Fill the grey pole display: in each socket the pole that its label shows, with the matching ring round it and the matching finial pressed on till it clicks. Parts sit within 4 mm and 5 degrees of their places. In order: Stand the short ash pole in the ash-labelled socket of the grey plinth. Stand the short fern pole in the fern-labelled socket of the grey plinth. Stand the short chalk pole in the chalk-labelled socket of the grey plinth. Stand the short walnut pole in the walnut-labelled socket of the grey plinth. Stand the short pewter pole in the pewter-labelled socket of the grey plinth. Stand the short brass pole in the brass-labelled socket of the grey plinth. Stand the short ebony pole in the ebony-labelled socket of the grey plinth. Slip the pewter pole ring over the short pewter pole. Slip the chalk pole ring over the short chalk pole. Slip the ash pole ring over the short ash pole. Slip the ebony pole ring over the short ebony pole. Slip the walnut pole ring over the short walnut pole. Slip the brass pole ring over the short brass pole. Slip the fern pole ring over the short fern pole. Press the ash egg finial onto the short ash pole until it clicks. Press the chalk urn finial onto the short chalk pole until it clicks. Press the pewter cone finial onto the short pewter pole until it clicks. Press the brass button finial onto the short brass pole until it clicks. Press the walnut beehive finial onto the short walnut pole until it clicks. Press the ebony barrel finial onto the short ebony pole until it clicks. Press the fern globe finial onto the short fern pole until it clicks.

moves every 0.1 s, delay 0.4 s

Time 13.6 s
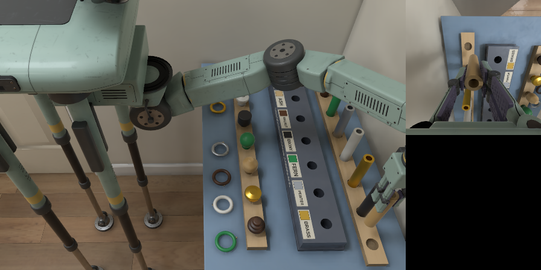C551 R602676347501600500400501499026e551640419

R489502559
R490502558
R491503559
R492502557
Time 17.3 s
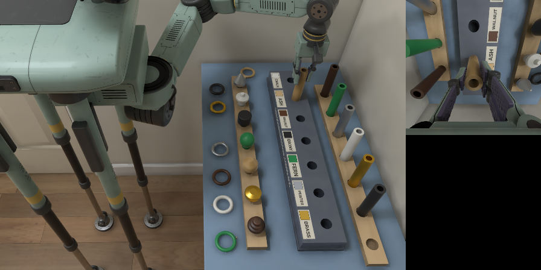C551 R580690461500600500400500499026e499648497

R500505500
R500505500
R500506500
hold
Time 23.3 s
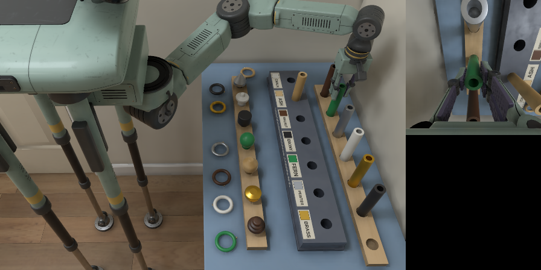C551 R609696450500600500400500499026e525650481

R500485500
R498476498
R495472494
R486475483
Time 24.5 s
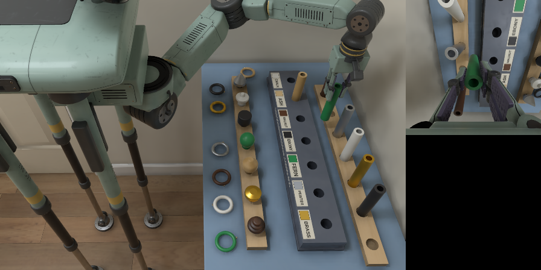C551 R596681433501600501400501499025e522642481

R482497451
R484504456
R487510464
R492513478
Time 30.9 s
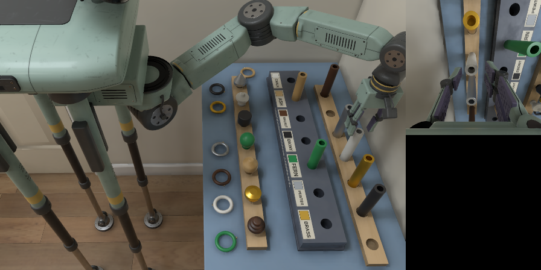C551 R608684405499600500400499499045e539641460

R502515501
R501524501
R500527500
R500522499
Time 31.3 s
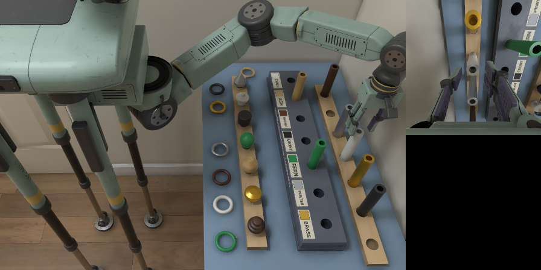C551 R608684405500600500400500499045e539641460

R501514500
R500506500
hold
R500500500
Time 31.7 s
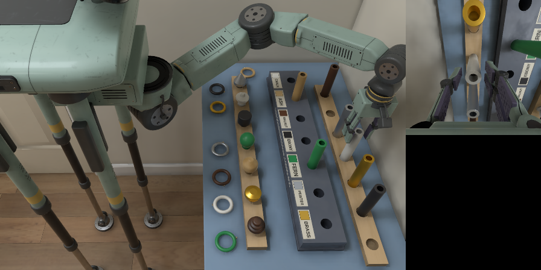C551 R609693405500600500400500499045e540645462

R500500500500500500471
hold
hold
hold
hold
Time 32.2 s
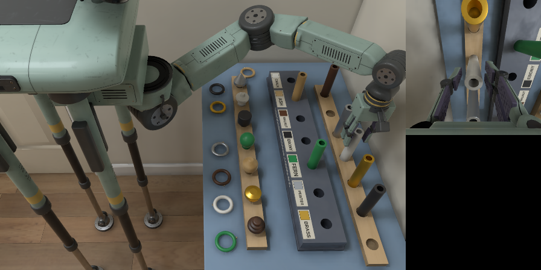C551 R609696405500600500400500499045e540647463

hold
hold
hold
hold
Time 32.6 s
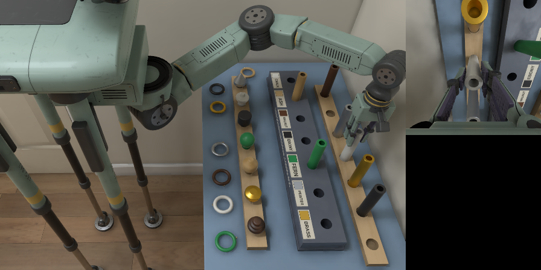C551 R609696405500600500400500499028e540647463

hold
R500493500
R500484501
R498472502
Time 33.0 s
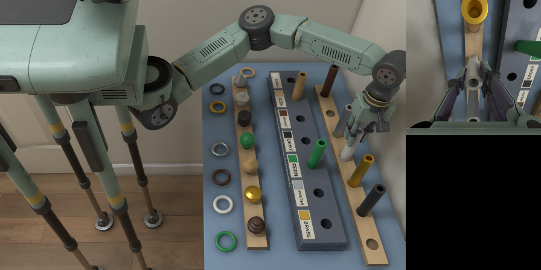C551 R609696405500600500400500499026e540647462

R495465506
R486468517
R477478529
R473491539
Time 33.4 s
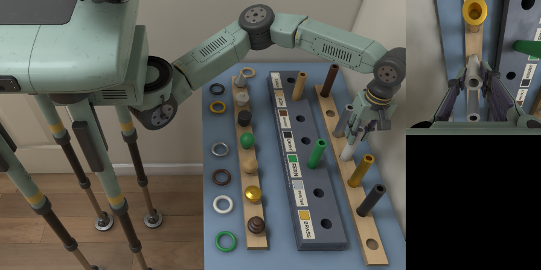C551 R609693405500600500400500499025e540645462

R475497545
R480500550
R486500552
R492500553
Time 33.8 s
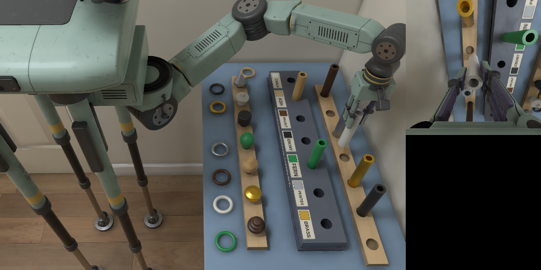C551 R604681412501600500400501499025e534640467

R495500554
R497499554
R496499553
R494499554
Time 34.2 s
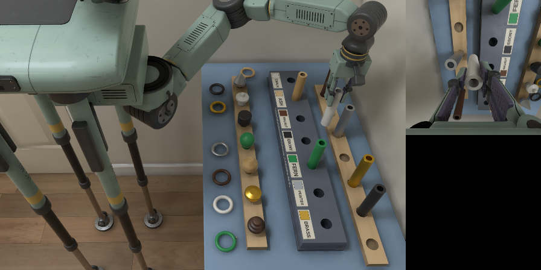C551 R595680432501600500400501499025e522640480

R490500553
R484500551
R478500546
R474502542
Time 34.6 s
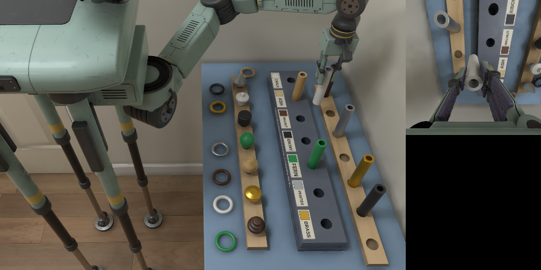C551 R594680454500600499400500499025e513642488

R475505533
R482509522
R490509511
R497506504
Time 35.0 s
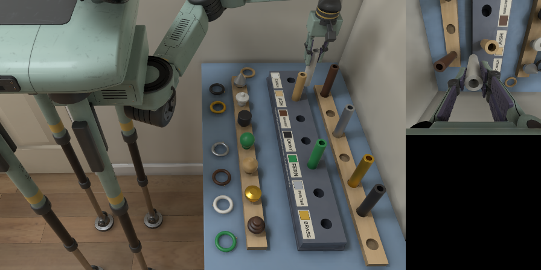C551 R588680475500600500400500499025e503644494

R499502501
hold
hold
hold
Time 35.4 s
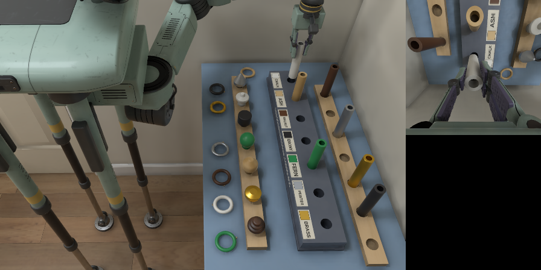C551 R580683485500600500400500499025e494646498

R500502498
R500503497
R500504496
R500505497
R500506499
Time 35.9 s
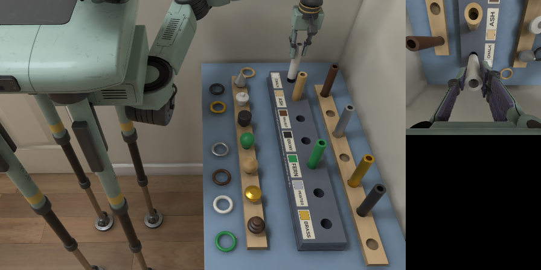C551 R580684485500600500400500499025e494647499

R500506500
R500506500
R500506500
R500506500
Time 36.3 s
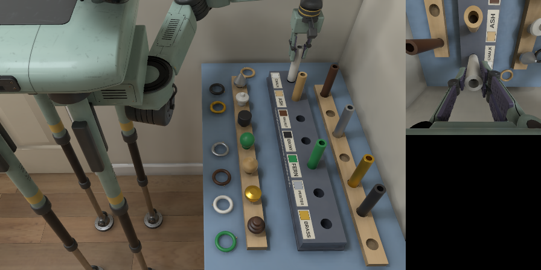C551 R580685484500600500400500499025e494647499

R500505500
R500505500
R500506500
R500506500
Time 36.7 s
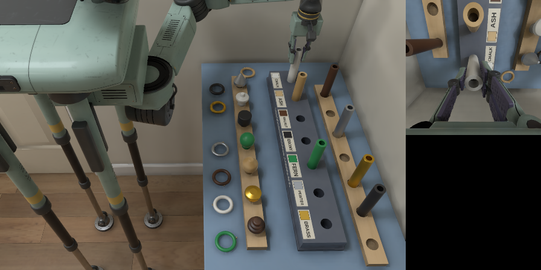C551 R580688484500600500400500499025e493649499

R500506500
R500506500
R500506500
R500506500
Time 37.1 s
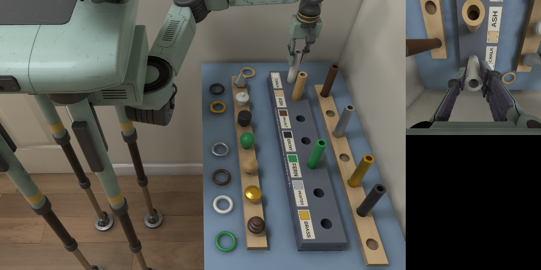C551 R580690484500600500400500499025e493650500

R500506500
R500506500
R500504500
hold
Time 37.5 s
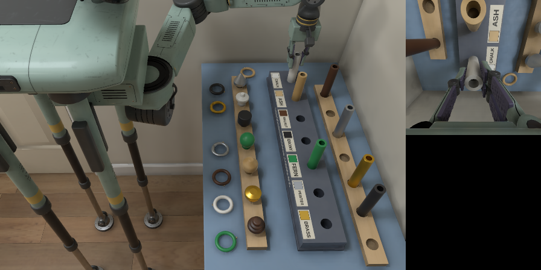C551 R580693484500600500400500499025e493651500

hold
R500502500500500500519
R500501500
R500500500
hold
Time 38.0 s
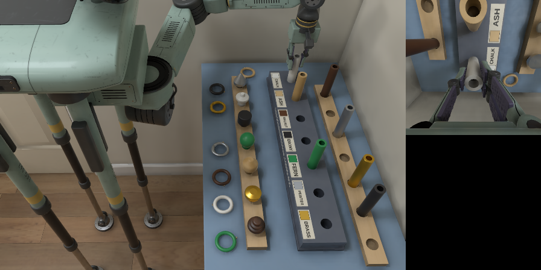C551 R580694484500600500400500499025e493652500

hold
hold
R500493500
R500484500
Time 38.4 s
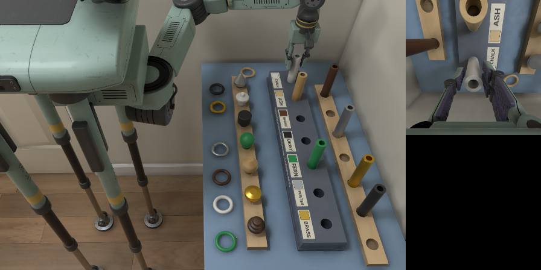C551 R580695484500600500400500499035e493652500

R502470499
R504460498
R508457495
R513463493
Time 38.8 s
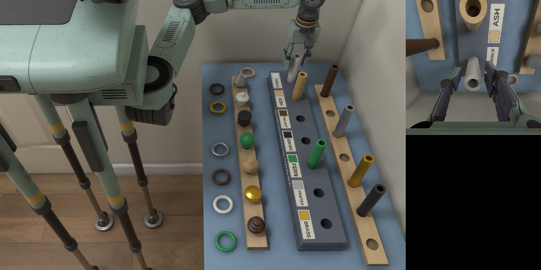C551 R580694484500600500400500499045e493651500

R520481490
R527498487
R535513485
R541518484
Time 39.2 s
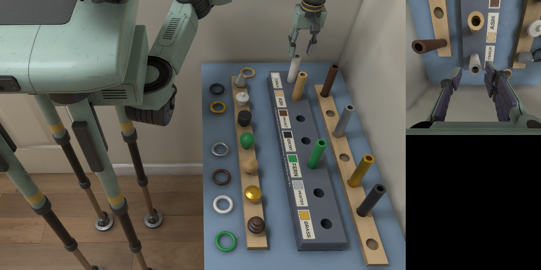C551 R581679483500600500400500499045e496644497

R540520486
R536518489
R526513493
R516508496
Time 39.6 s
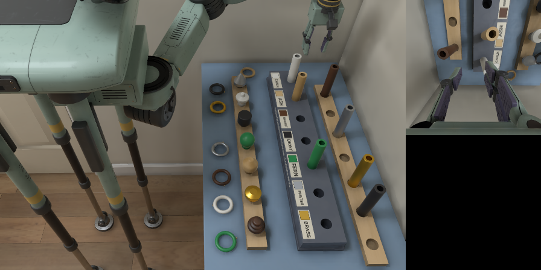C551 R590675479500600500400500499045e507642491

R507504499
hold
hold
R500500500
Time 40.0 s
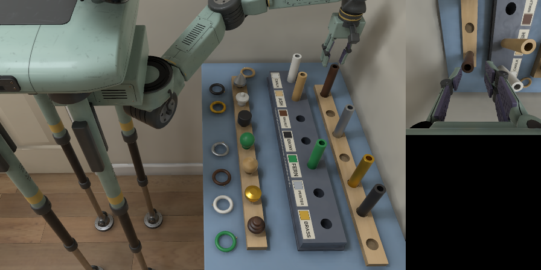C551 R606683473499600500400499499045e520645484

R500501500
R501507500
R502515501
R502523500
R501526500
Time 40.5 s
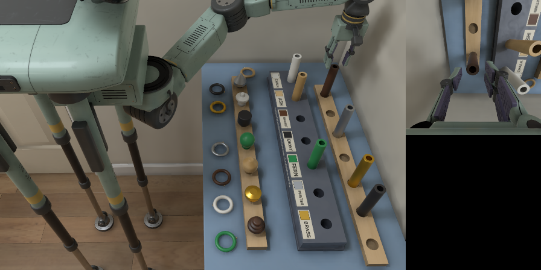C551 R608684473500600500400500499045e521646483

R499522500
R499514500
R500506500
hold
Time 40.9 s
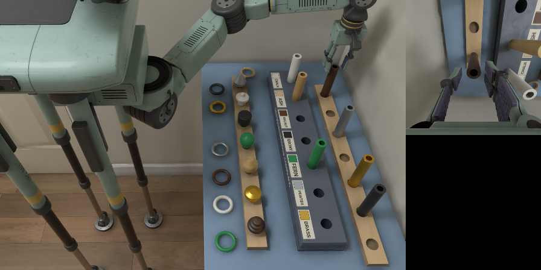C551 R609689473500600500400500499045e521648484

hold
R500500500500500500471
hold
hold
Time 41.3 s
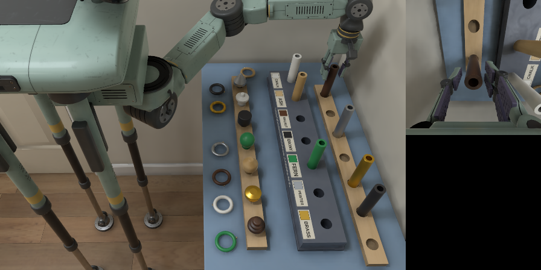C551 R609696473500600500400500499045e521652486

hold
hold
hold
hold
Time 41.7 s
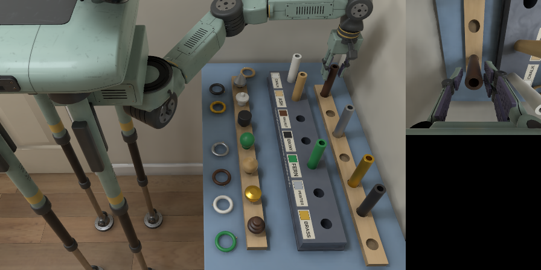C551 R609696473500600500400500499038e521652486

hold
hold
hold
R500493500
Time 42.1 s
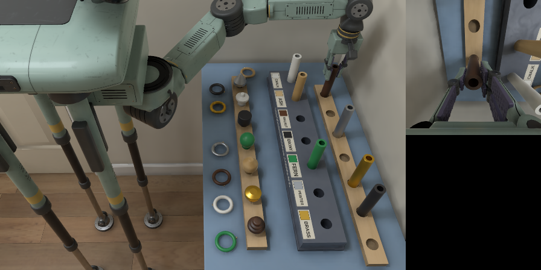C551 R609696473500600500400500499026e521652486

R499484500
R498475498
R495472493
R488476480
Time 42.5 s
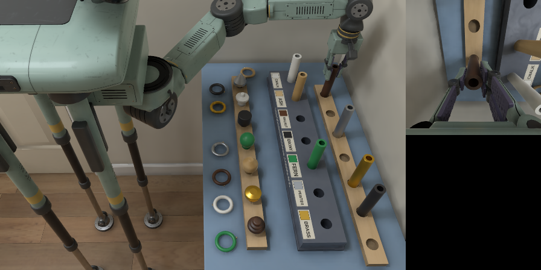C551 R609696473500600500400500499026e521652486

R480484468
R473489460
R469492456
R466494458
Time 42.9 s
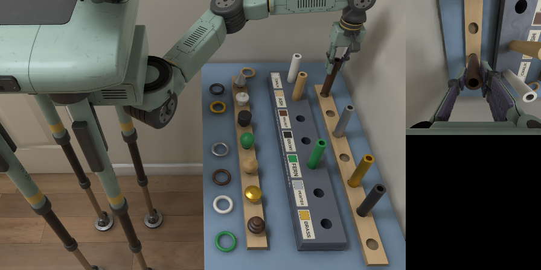C551 R608687472500600500400500499026e521647484

R465495461
R464497466
R467501473
R476506482
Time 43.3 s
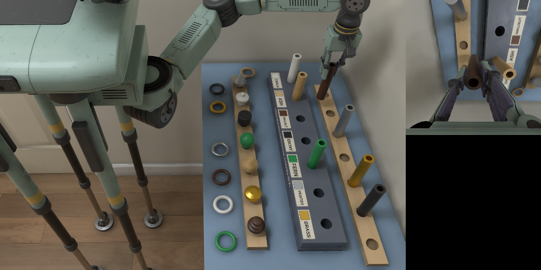C551 R598682457501600501400501499026e515644487

R488509491
R496507497
hold
hold
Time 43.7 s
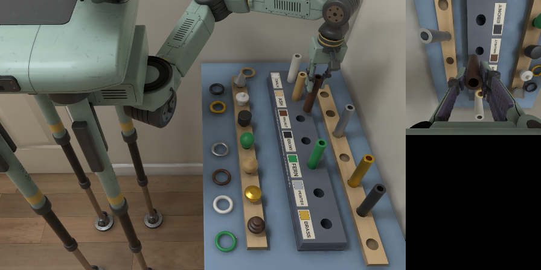C551 R583681443501600501400501499026e509641490

hold
R500501499
R500502497
R500503495
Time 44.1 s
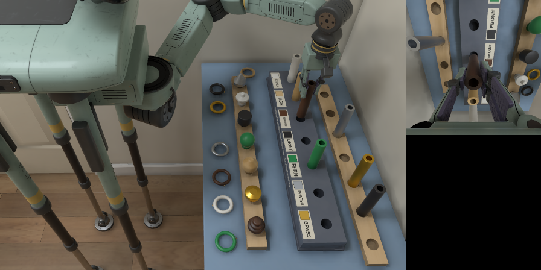C551 R580683440500600500400500499026e508642491

R500504496
R500505499
R500506500
R500506500
R500506500
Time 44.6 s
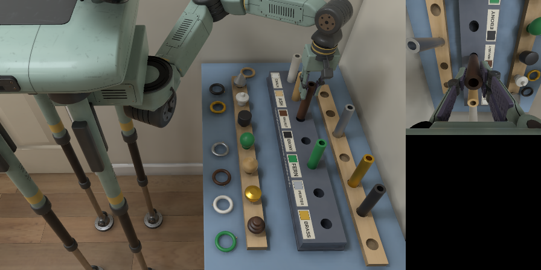C551 R580684439500600500400500499026e508642491

R500505500
R500505500
R500506500
R500506500
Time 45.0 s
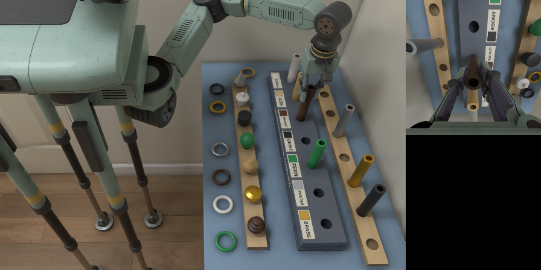C551 R580686439500600500400500499026e508644491

R500506500
R500506500
R500506500
R500506500
